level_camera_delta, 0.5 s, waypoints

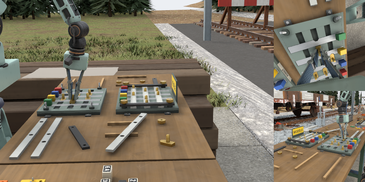R -280 381 1533, -16 98 10, -99 -16 -2, 11. Base. Camera 439, -1 24 97, 100 2 0

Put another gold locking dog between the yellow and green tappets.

R498507501493500488489 B500500500
